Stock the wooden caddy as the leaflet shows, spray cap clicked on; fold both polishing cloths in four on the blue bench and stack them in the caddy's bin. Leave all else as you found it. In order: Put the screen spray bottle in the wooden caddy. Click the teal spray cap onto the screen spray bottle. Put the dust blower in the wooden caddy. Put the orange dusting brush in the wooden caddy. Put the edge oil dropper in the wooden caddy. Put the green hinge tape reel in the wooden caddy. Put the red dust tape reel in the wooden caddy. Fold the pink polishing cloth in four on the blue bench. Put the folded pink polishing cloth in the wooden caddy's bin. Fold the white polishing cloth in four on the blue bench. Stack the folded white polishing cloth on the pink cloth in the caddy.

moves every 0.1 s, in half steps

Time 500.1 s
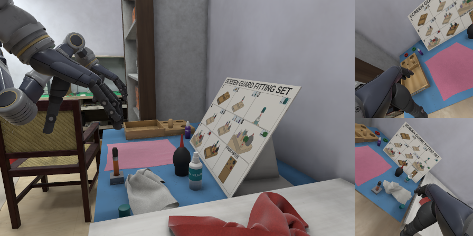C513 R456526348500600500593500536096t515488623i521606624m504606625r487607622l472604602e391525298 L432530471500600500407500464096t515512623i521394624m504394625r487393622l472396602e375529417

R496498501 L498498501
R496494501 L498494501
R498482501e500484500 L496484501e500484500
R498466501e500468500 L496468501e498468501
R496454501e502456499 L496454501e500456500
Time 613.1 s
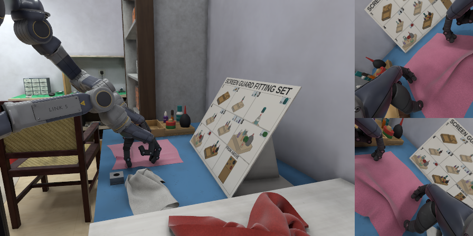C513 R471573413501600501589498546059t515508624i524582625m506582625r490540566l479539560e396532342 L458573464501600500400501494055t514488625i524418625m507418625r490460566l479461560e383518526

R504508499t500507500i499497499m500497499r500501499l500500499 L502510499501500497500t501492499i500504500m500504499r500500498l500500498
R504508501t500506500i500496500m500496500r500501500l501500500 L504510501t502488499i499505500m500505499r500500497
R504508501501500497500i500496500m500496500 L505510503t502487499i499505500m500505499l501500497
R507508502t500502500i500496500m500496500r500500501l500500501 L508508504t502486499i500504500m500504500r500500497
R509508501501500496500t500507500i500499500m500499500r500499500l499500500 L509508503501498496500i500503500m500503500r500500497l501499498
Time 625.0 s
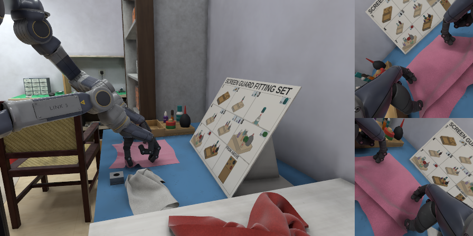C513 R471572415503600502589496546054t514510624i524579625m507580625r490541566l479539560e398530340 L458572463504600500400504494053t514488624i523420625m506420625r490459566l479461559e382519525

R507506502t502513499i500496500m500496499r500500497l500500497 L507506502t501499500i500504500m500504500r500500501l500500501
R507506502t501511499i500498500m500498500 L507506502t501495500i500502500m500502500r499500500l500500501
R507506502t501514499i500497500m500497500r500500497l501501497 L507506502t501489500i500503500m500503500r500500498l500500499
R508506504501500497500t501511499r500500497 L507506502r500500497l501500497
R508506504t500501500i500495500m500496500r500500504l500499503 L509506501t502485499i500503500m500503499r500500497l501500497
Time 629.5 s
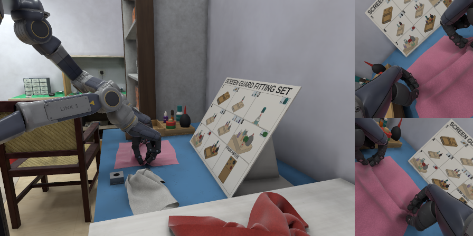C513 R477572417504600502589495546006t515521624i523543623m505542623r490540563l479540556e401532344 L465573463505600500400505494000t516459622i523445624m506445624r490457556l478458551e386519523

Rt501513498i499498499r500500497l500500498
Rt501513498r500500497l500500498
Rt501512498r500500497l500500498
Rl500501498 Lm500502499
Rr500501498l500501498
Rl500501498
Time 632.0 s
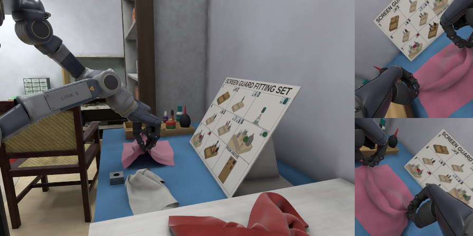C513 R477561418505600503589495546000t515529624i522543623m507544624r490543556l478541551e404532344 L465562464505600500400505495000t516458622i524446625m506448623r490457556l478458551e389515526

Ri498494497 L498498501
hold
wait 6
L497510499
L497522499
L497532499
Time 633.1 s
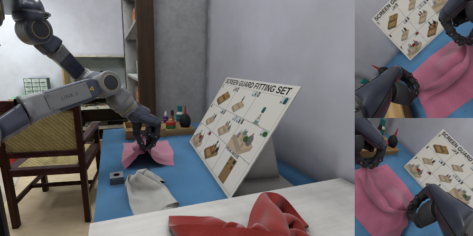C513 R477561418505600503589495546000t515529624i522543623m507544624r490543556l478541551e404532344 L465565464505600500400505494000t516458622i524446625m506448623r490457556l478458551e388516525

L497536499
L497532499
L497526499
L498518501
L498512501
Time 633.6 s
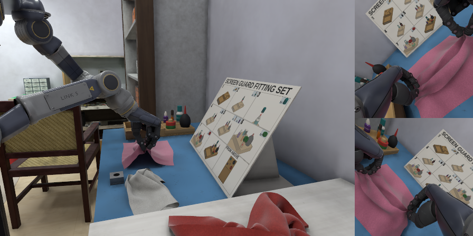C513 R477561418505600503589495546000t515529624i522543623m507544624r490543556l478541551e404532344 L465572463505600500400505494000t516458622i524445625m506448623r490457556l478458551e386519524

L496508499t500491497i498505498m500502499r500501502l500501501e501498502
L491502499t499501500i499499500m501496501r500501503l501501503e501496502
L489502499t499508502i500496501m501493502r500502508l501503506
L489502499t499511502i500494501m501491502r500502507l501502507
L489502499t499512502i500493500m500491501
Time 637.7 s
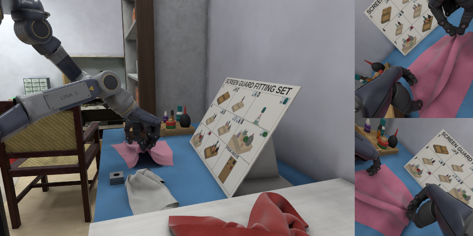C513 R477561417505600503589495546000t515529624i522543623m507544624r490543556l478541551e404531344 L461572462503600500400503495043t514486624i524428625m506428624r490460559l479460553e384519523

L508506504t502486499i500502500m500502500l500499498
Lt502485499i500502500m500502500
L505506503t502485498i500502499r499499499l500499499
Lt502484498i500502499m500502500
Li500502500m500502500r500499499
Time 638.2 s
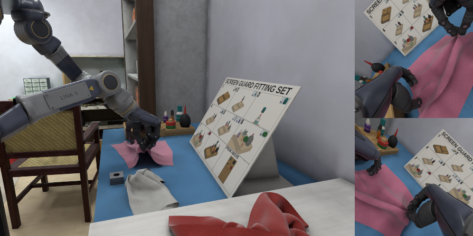C513 R477561417505600503589495546000t515529624i522543623m507544624r490543556l478541551e404531344 L462572462503600500400503495034t514480624i523431624m506431624r490458556l478458551e385519523

Lt501488498i500502500m500502500r500498499
Lt501488498i500502500m500502500
Li500503500m500502500
Lt501491499m500502500
Lt501492499i500502500m500502500
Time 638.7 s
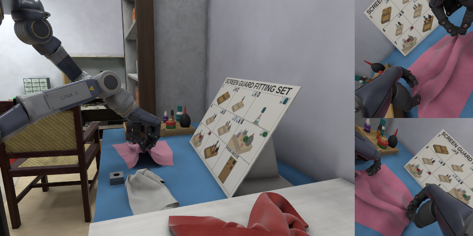C513 R477561417505600503589495546000t515529624i522543623m507544624r490543556l478541551e404531344 L462573462504600500400504494024t515473623i523435625m506434624r490457556l478458551e385519523

Lt501492499i500502500m500503500
Lt501491499i500502500
L501504502501500497500t501493499
Lt501492499i500502500m500502500
L503506501t501495499
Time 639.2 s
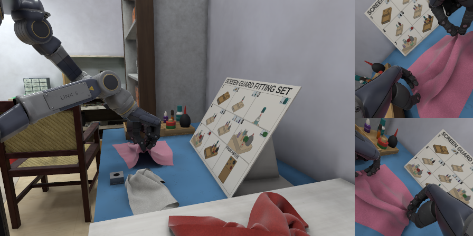C513 R477561417505600503589494546000t515529624i522543623m507544624r490543556l478541551e404531344 L462573462504600500400504495018t515470624i523437625m506437624r490457556l478458551e385519523

L503506501500500500500t501491498i500503499m500503499r500500501e507496502
Lt501490498i499503499m500503499
Lt501488497i499504499m500504499
Lt501489497r500500499
L503504501t501491498i500503500m500502500
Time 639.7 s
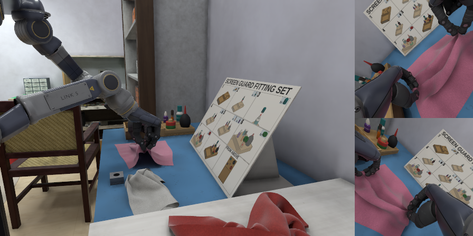C513 R477561418505600503589495546000t515529624i522543623m507544624r490543556l478541551e404532344 L462573462504600500400504495004t515461621i523442624m506442623r490457556l478458551e386519524

Lm500502500
Lt501496499i500502500m500502500
Lt501495499i500502500m500503500
Li500503499m500504499
L500502500t501494499
Lt500493498i500504499
Lm499504499
L501504502
Li499504499
L501504502t501492497m500504498
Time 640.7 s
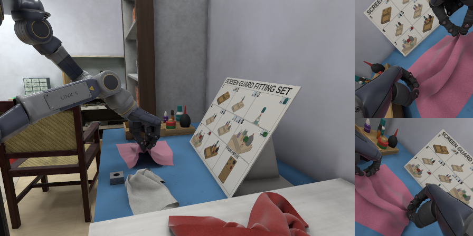C513 R477561417505600503589495546000t515529624i522543623m507544624r490543556l478541551e404532344 L463573462504600500400504495000t515460622i523444624m506444624r490457556l478458551e386519524

Li499504499
L501504502m500504498
hold
hold
L501504502
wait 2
L501502502t501489496i499505498m500505498
L501498502t502486495i499506498m500506497
L501494502
L498490501m499507497
L497482499t501486494i499508497
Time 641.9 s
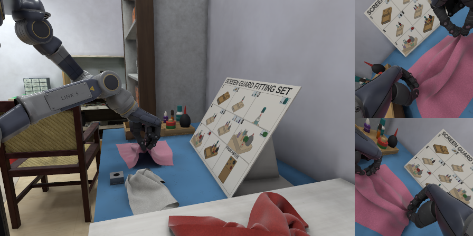C513 R477561417505600503589495546000t515529624i522543623m507544624r490543556l478541551e404532344 L463572462504600500400504495000t516459623i523444625m506445624r490457556l478458551e386518524

L497474499
L497466499t501485494
L498462501
L498466501
L497474499m500507497
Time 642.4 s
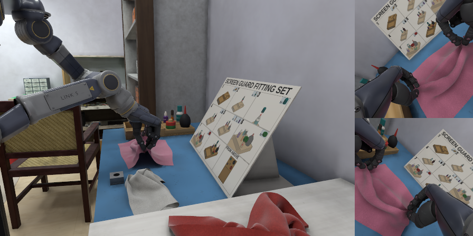C513 R477561417505600503589495546000t515529624i522543623m507544624r490543556l478541551e404532344 L463563462504600500400504495000t516459623i524444625m506445624r490457556l478458551e387517525

L497484499e509490503
Li498508497
hold
L498500501
hold
R499494498 L498494501
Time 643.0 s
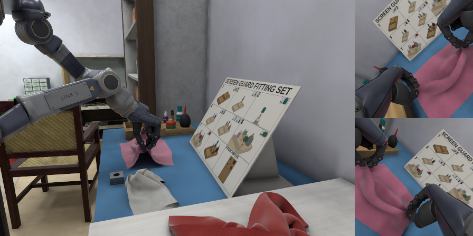C513 R477561417505600503589495546000t515529624i522543623m507544624r490543556l478541551e404531344 L463562462504600500400504495000t516459623i524444625m506446624r490457556l478458551e388515525

R503474495 L502474506
R510450492501500497500 L506450511501500497500
R527438493501498497500 L518438511501500496500
R543436496501498497500 L535434509e536470507
R556442502501498496500 L552440510501500496500e546464504
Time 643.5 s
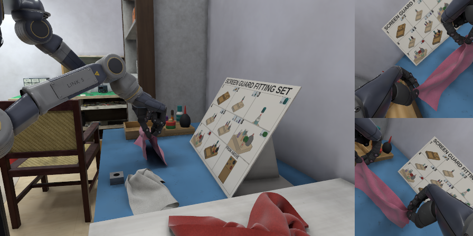C513 R483549416506600503588493547000t515529624i522543623m507544624r490543556l478541551e414528343 L468549465506600501400506495000t516459623i524444625m506446624r490457556l478458551e393511527

R564448508503498495500 L562446509501500496500e544466500
R567454511 L566454509499500496500e542468494
R569462511503500495500 L565464512501500496500e538472494
R568484513503500495500 L559492514500500494500e525484492
R557510512503498495500 L546518512500500494500
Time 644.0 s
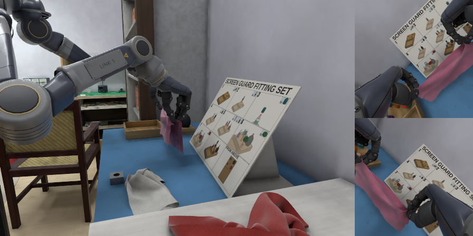C513 R503538419509599505587489547000t515529624i522543623m507544624r490543556l478541551e432518344 L486539468510599501401510495000t516459623i524444625m506446624r490457556l478458551e404503526

R509534501503498495500 L503538501500500494500
R458548489503500495500 L456548489
R432548481503500495500e415550491 L430546481500500494500
R427546478503498495500e405546494 L425542479
R430548479e398544503 L430546479501500496500
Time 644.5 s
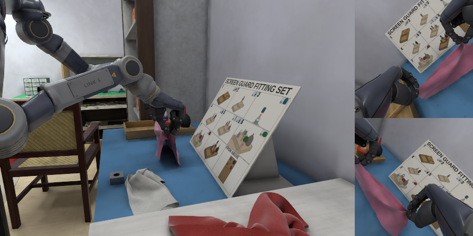C513 R494550416514599508586484548000t515529624i522543623m507544624r490543556l478541551e416528343 L477551465515599501401515495000t516459623i524444625m506446624r490457556l478458551e394512525

R432550481501498497500e394536510 L437550481501500496500e448534496
R437550481501498497500e404518496 L437552481501502496500e448530496
R437548483501500496500e432490460 L435550482e447528494
R434550480501500497500e457466430 L437550481499500498500e449524494
R434552480502498499500e471456427 L439550481501500496500e456518496
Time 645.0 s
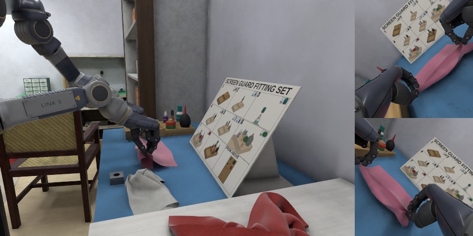C513 R477564412518598509585480549000t515529624i523543623m507544624r490543556l478541551e393529337 L459565460519598501402519496000t516459623i524444625m506446624r490457556l478458551e379521524

R444546483502498499500e479462444 L446544484
R454536488502498499500e483470461 L456534487499500498500
R472520492e491484480 L475518494
Re500494494
hold
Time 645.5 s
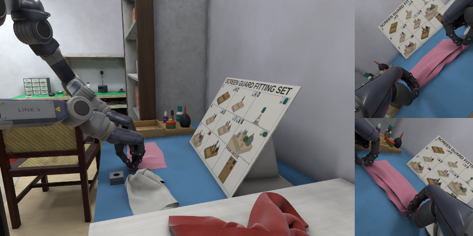C513 R467572409519598511584478549000t515529624i523543623m507544624r490543556l478541551e388522327 L450572457521598501402521495000t516459623i524444625m506446624r490457556l478458551e373523523

R498500501
L498500501
R498496501 L498496501
R503476501499500503500e523494492 L503476501501500502500
R509454503e537490490 L509454503501500504500
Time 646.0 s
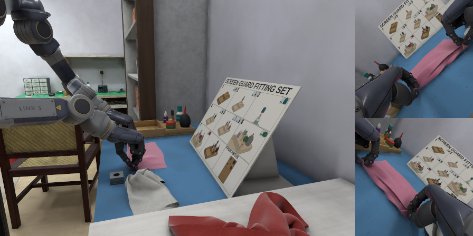C513 R468569409517598510585480549000t515529624i523543623m507544624r490543556l478541551e390522327 L451570457520598501402520496000t516459623i524444625m506446624r490457556l478458551e374523524

R519438506497500503500 L517436507499500504500
R526428508497500505500 L526428508499500504500
R532426513497500505500 L533428510499500504500
R539432514497500503500 L538432513500500506500
R545438514495500504500 L545436514e556474504
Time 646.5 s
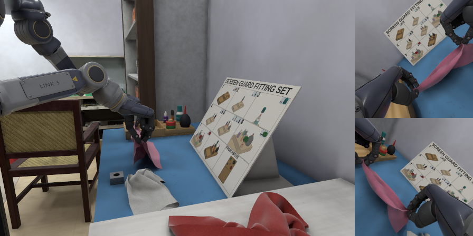C513 R476551411513599508585484550000t516529624i523543623m507544624r490543556l478541551e406521329 L459552460515599501401515495000t516459623i524444625m506446624r490457556l478458551e382520523

R552442516496500506500 L552442516501500504500
R559448518 L559448518499500504500
R563456519499500503500e586462517 L563454519499500504500
R568464519497500503500 L566462520499500504500
R571470523497500503500 L570472521499500504500
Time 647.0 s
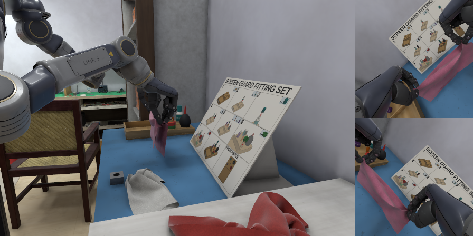C513 R493538416508600505586491551000t516529624i523543623m507544624r490543556l478541551e430513334 L476538464510600501401510496000t516459623i524444625m506446624r490457556l478458551e398511524

R573480524497500503500 L573480522499500504500e547462495
R573488522499500503500 L571488523499500504500e542462494
R561494519499500503500 L561494519499500503500
R545498514 L547498514501500502500
R523500507500502500500 L524500509
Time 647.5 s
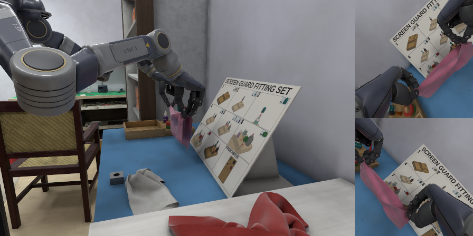C513 R511536422504600502586495551000t515529624i523543623m507544624r490543556l478541551e444505343 L494536470505600500400505496000t516459623i524444625m506446624r490457556l478458551e408502522

hold
R497498499
hold
hold
hold
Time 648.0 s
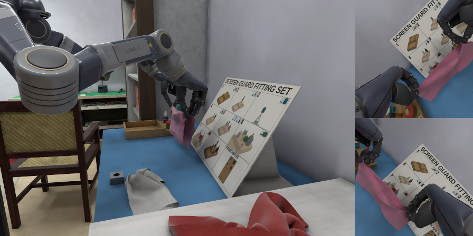C513 R512536422505600503586495550000t515529624i523543623m507544624r490543556l478541551e445505343 L495536470505600501400505496000t516459623i524444625m506446624r490457556l478458551e409502521

hold
hold
hold
hold
hold
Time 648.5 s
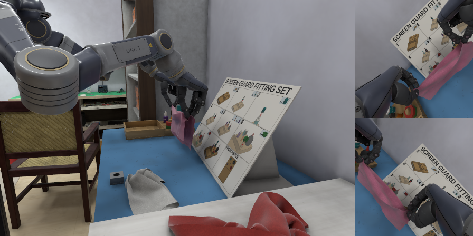C513 R512536422505600502586495550000t515529624i523543623m507544624r490543556l478541551e445505343 L495536470505600501400505496000t516459623i524444625m506446624r490457556l478458551e409502521

hold
hold
hold
hold
hold
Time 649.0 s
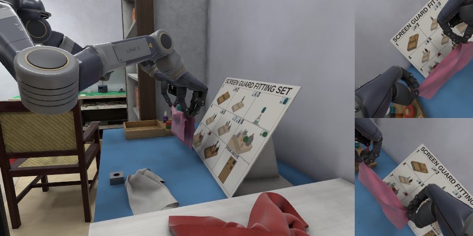C513 R512536422505600502586495550000t515529624i523543623m507544624r490543556l478541551e445505343 L495536470505600501400505496000t516459623i524444625m506446624r490457556l478458551e409502521

hold
R496502499 L496502499
R488520496503500495500 L486518496500500494500
R477540493507500489500e461536484 L473538494500500487500
R467550490508500487500 L461546492499500485500
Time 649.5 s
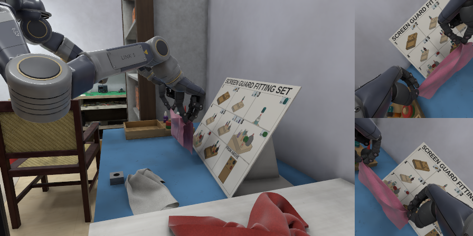C513 R510541421508600505586490550000t515529624i523543623m507544624r490543556l478541551e440509341 L492541469510600501401510496000t516459623i524444625m506446624r490457556l478458551e404507522

R460552488508500485500 L454546488501500483500
R454550488508500487500 L446540484501500483500e439546500
R451548487507498489500 L439532482500500487500e439540500
R448542484 L439526482500500494500e446536495
R444534483501500497500 L439524482e451530493
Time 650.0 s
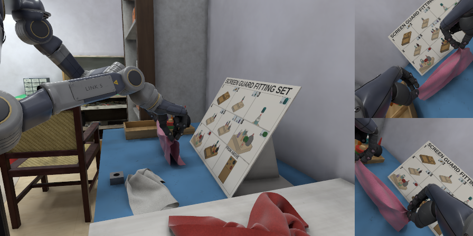C513 R498554418519598511584478550000t515529624i523543623m507544624r490543556l478541551e418523338 L478551465522597501403522496000t516459623i524444625m506446624r490457556l478458551e388519521

R439524482 L440524484e454524494
R437518481 L440526484e454522494
R435514482 L442528484e456520494
R435516482 L444532483e456516496
R437522483e456486469 L446536484e460510499
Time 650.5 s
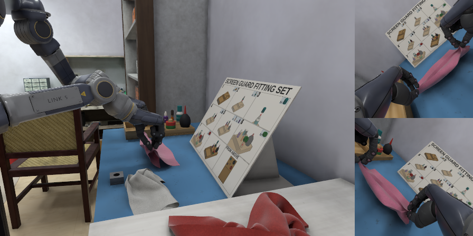C513 R481559413520597512584477549000t515530624i523543623m507544624r490543556l478541551e399527335 L462558460522597501403522496000t516459623i524444625m506446624r490457556l478458551e374525520

R441528482e474470454 L448540484e465506501
R444536483e483464451 L451542485
R446540484e488466458 L453542486
R455540486e490472470 L458540489
R465534489e491480480 L465534491
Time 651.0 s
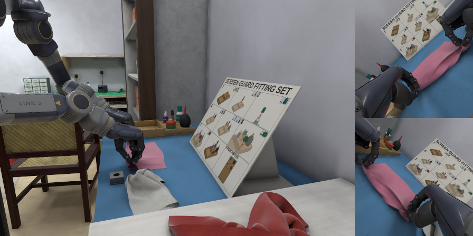C513 R466569409520597511584477549000t516530624i523543623m507544624r490543556l478541551e392519323 L449570456522597501403522496000t516459623i524444625m506446624r490457556l478458551e367526520

R479520494e495490491 L480520496
Re501496497
L498502501
hold
hold
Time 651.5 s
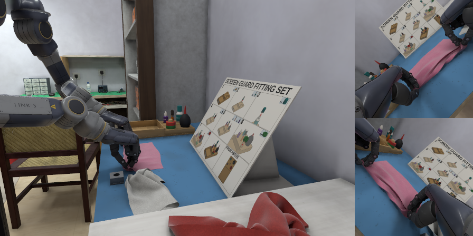C513 R464572408519597511584478549000t516530624i523543623m507544624r490543556l478541551e392517322 L447572456522598501403522496000t516459623i523445625m506446624r490457556l478458551e366526521

Rt502520493i497493497m498493495
Rt502522493m498492495 Lt501491496i499504498m499503498r500501502l500501501
Ri497492496 Lt500501500i500498500m500497500r500501504l500501502
Lt499509502i500494501m500493502r500503507l501502507
Rt502522492 Lt499511502i500493501m500492502r500502508l501501505
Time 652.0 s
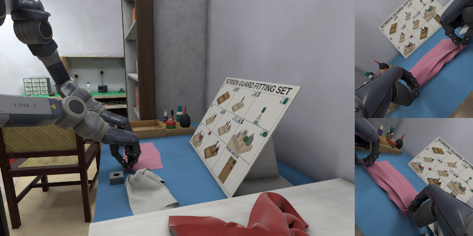C513 R464572408519598511584478549000t515530624i521544623m506543624r490543556l478541551e392517322 L447573456522598501403522496005t515461623i523441625m506441625r490459561l479460555e366526521

L498498501t499511502l500501503
Lt499511502i500498500m500498500r500500502l500500502
Lt500510502r500500501
R498498501500498500500 L494500502t500514502i500497500m500497500
R500482506499492503500e537480483 L480490504t500521501i500491500m500491500l500500501
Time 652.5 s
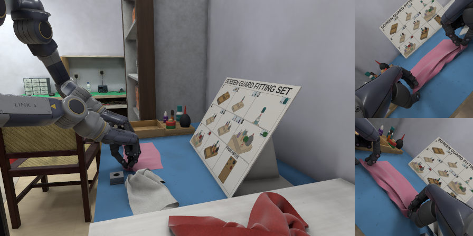C513 R464571408518598511584478551000t515530624i521544623m506543623r490543556l478541551e392517322 L446572456522598501403522496019t516470624i523436625m506436625r490460566l478460558e366526521

R502464512499482503500e574454469 L468476511500502500500t500521501
R503456520497466503500e613420460 L465456533504514505500t500513500
R505458526496450506500 L465446558508526510500t500498500l501501501
R508460531494444506500 L471448577511536515500t500492500
R510464535493444504500 L478456585514542516500e498358594
